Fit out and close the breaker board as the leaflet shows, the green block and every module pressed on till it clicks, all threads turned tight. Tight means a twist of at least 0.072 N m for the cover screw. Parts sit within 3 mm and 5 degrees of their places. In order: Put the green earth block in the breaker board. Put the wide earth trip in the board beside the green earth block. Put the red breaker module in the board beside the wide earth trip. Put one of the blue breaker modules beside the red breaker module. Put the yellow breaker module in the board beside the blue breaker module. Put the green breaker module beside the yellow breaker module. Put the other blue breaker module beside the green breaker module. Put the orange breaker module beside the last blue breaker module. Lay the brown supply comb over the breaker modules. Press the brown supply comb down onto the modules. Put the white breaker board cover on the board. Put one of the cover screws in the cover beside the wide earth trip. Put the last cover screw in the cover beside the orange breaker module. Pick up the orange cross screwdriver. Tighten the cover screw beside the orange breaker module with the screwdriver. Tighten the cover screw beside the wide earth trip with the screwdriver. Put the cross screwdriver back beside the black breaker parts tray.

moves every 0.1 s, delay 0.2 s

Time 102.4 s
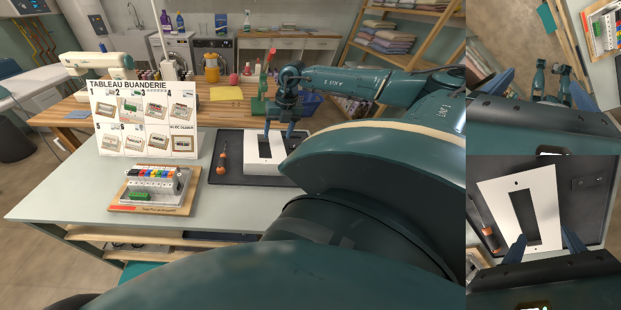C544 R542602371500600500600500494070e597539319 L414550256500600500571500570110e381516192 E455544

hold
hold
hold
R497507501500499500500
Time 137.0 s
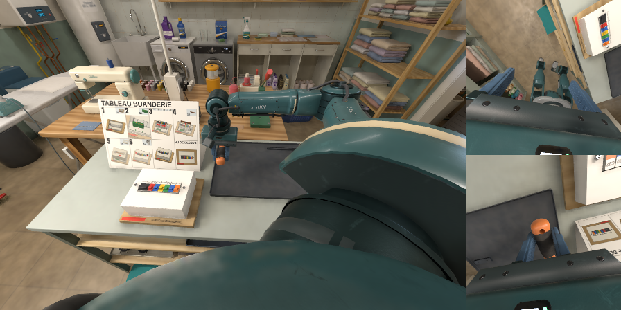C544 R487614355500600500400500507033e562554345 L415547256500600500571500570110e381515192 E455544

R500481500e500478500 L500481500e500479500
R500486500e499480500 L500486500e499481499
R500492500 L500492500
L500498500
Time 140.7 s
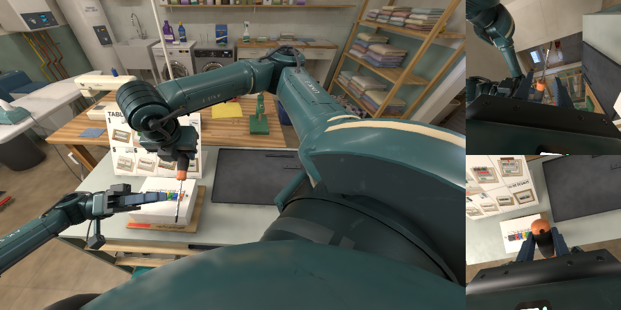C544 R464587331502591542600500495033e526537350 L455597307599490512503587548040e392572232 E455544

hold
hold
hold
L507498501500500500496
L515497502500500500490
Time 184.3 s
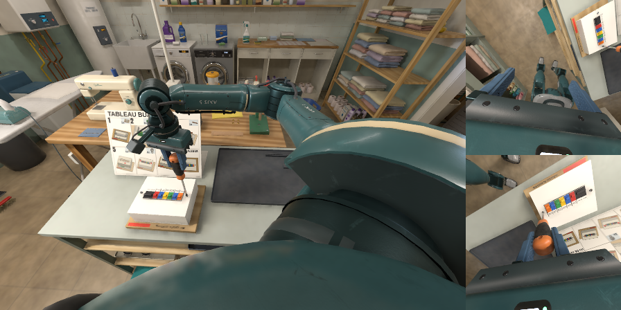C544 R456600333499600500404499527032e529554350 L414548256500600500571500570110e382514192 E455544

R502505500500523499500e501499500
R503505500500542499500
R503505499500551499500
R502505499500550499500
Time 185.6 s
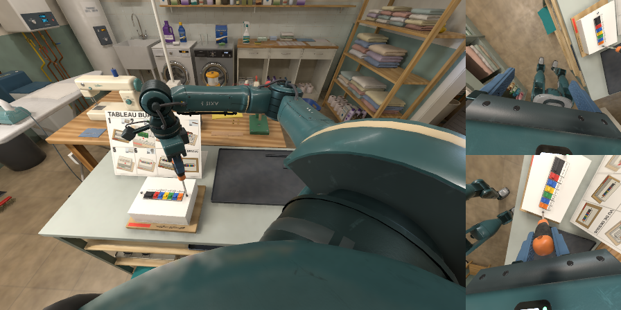C544 R456600333499600500448500586032e530555350 L414549256500600500571500570110e382514191 E455544

R496481500500501499500
R490478501500500500500
R484485502500484501500
R480493501500466500500
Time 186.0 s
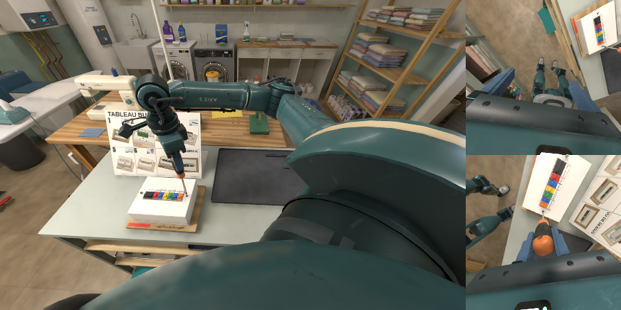C544 R455595333500600500447500585032e527552350 L414549256500600500571500570110e382514191 E455544

R476498502501458500500
R472499502501457501500
R471500502500457501500
R471500502500457500500
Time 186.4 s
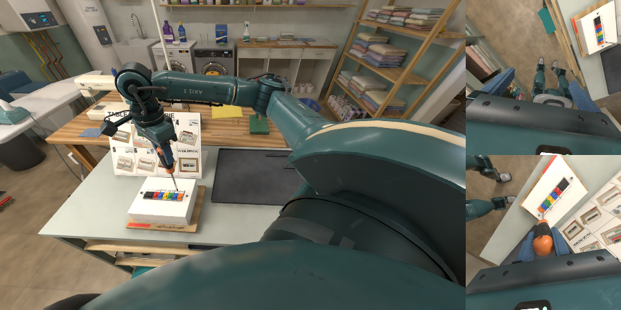C544 R446592333500600500413500550032e517551349 L414549256500600500571500570110e382514191 E455544

R471500502501456500500
R471499502501456501500
R471499503501457501500
R471500503500457501500
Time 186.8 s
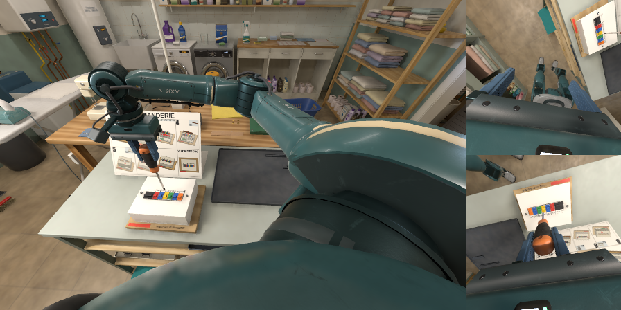C544 R432592334500600500402500479032e506549345 L414549256500600500571500570110e382514191 E455544

R472500502500456501500
R473500502501457501500
R476501501501459500500
R481503501501463500500
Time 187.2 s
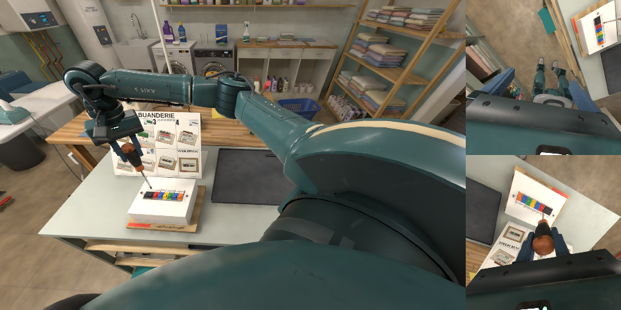C544 R421592335500600500429500430032e495547340 L414549256500600500571500570110e382514191 E455544

R486507501501477501500
R490510501
R495508501500499500500
hold
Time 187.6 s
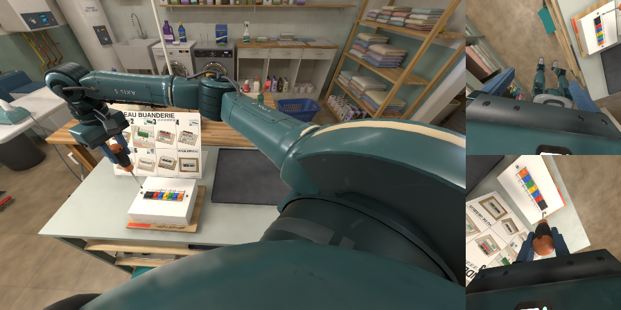C544 R414594336500600500464500407032e489547336 L414549256500600500571500570110e382514191 E455544

hold
hold
R499504499
R498509497
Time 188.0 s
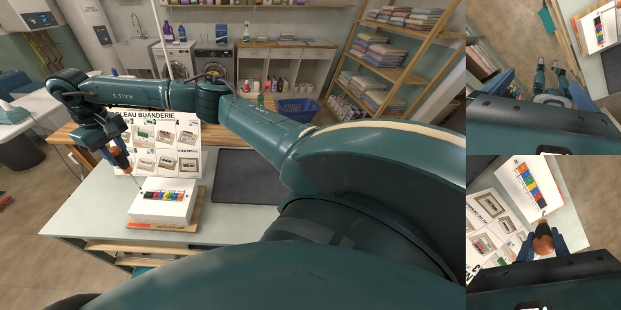C544 R413596336500600500464500407032e488547335 L414549256500600500571500570110e382514191 E455544

R498511497
R499509499
R500505500
hold
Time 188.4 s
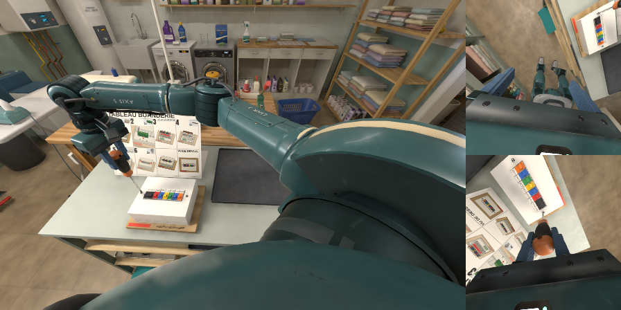C544 R412599335500600500464500407032e488549335 L414549256500600500571500570110e382514191 E455544

hold
R501504502500524499500
R502504502499548499500
R503504502499558499500
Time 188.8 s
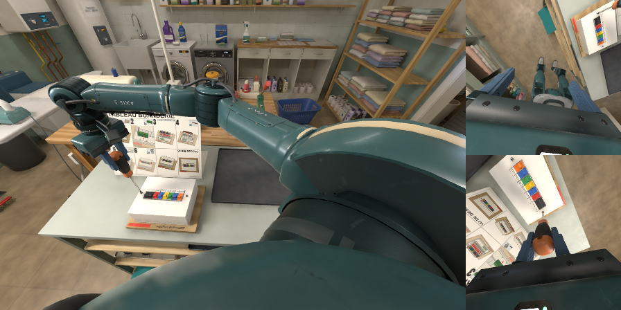C544 R412599335500600500453500412032e488549335 L414549256500600500571500570110e382514191 E455544

R503504502499559499500
R504504501499559499500
R504504501499559499500
R504504500499559499500
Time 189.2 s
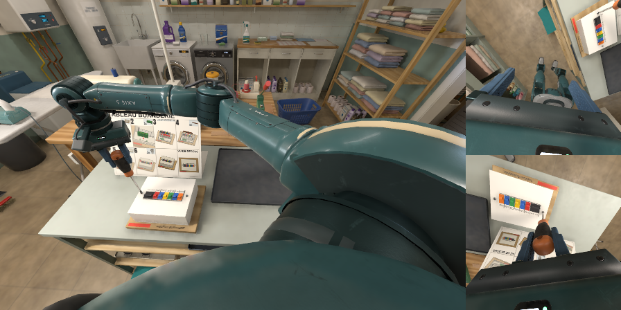C544 R413599336499600500402499478032e489550336 L414549256500600500571500570110e382514191 E455544

R504504499499559499500
R503504498499559499500
R503504498499559498500
R502504498498559498500
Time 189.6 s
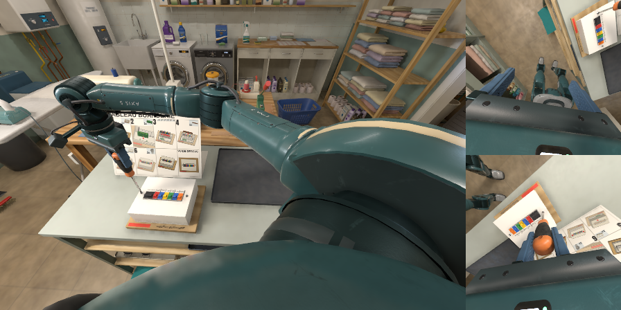C544 R414599335498600501420498561032e490551337 L414549256500600500571500570110e382514191 E455544

R502504498498559499500
R502504497499560499500e499510498
R501504497499559499500e500509498
R500504497498559499500e499506498
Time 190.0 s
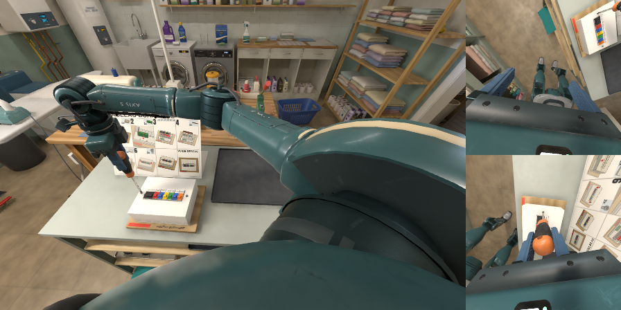C544 R414600334499600501495499600032e490554336 L414549256500600500571500570110e382514191 E455544

R499504498498559499500e498506497
R499504498499559499500
R499504498499559499500
R498504499499559499500
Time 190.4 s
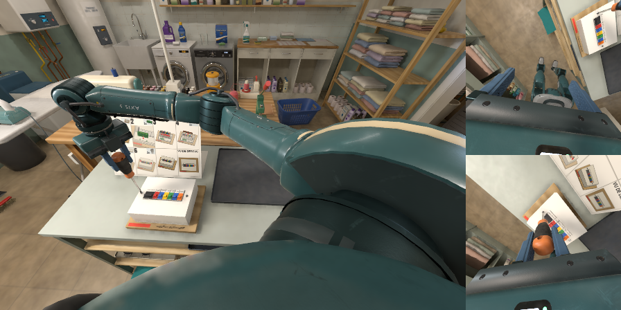C544 R414600334499600501573500568032e489555335 L414549256500600500571500570110e382514191 E455544

R498505500498559499500
R498505500499559500500
R498504500499555500500
R499499500499532500500
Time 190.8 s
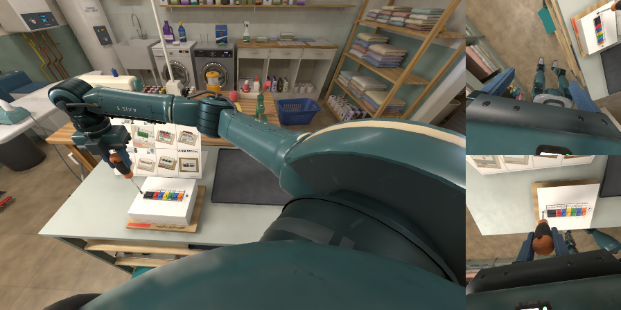C544 R413600333499600501599501488032e488557334 L414549256500600500571500570110e382514191 E455544

R500494500499504499500
R501493500500475500500
R502496499501454500500
R503499499501444500500
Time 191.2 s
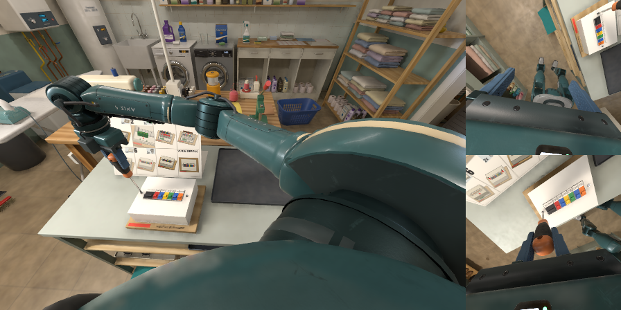C544 R413598333500600500597500477032e487556334 L414549256500600500571500570110e382514191 E455544

R502499500500442500500
R502500501500443500500
R503500502501443500500
R502500502501442501500
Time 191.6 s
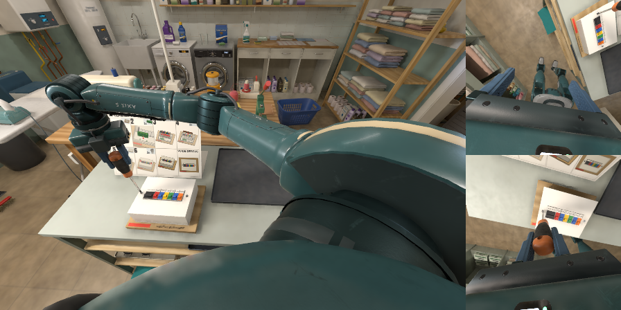C544 R414598333500600500582500557032e489554335 L414549256500600500571500570110e382514191 E455544

R501499502500442501500
R501499502500442500500
R501500502501443500500
R500500503501443500500
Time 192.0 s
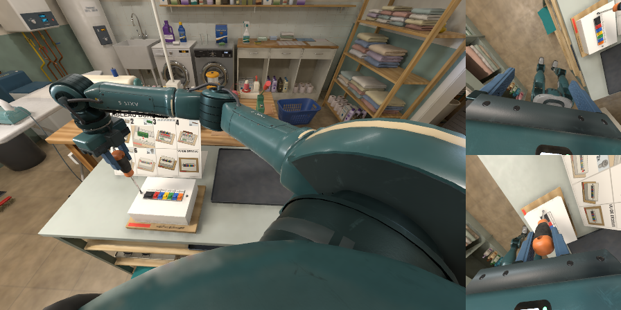C544 R415598334500600500510500599032e490552336 L414549256500600500571500570110e382514191 E455544

R499500503501442500500
R498499502500442500500
R499500501500442500500
R498500501501442500500
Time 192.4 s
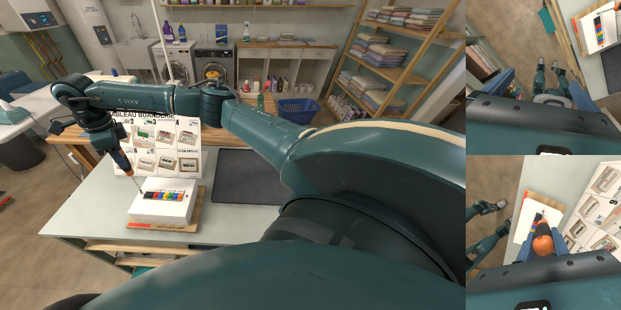C544 R414598335500600500431500573032e490550336 L414549256500600500571500570110e382514191 E455544

R498500501501443501500
R497499501500443500500
R498499501501442500500
R498500499501442500500
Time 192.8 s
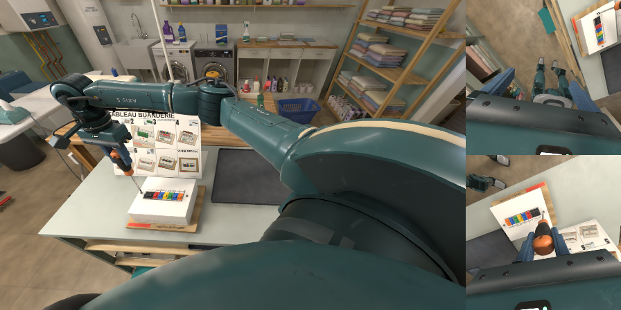C544 R413598336500600500400500496032e489549336 L414549256500600500571500570110e382514191 E455544

R498500498501442500500
R498500498500442500500
R498500499500446500500
R499500499500466500500
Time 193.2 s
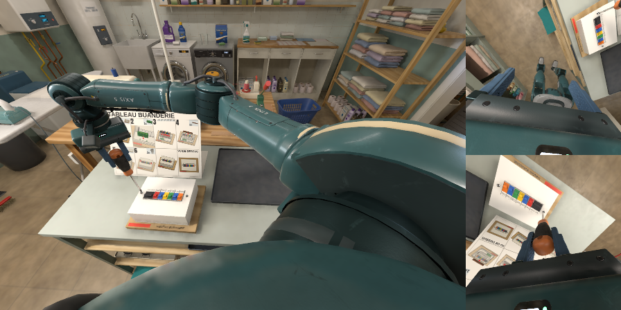C544 R413598335500600500438500421032e488548335 L414549256500600500571500570110e382514191 E455544

hold
R500499500500498500500
hold
hold
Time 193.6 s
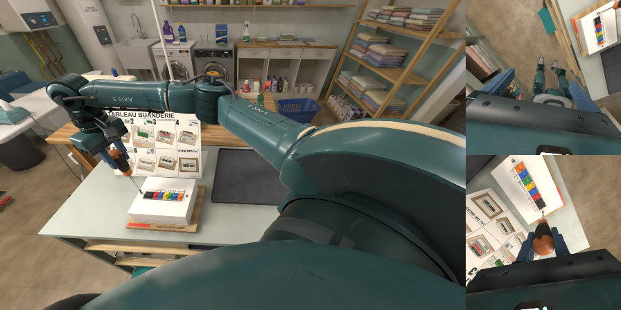C544 R412598335500600500465500406032e488547335 L414549256500600500571500570110e382514191 E455544

R500506500
R500510501500504500500
R501508501500524500500e500509500
R502504502500546499500
R503504502500557499500
